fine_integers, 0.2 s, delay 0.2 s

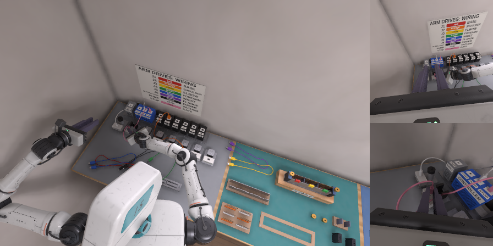R 657 187 70, 63 51 -58, 64 -77 0, 11. L 498 265 435, 78 -30 -55, -36 -93 1, 21. Base. Camera 4 -145 1274, 51 -2 -86, 1 -100 3
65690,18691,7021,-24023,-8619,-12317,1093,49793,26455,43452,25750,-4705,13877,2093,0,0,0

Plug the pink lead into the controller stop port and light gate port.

65720,18711,5971,-24022,-8615,-12326,3,49791,26446,43461,25756,-4702,13862,2093,-9,4,2
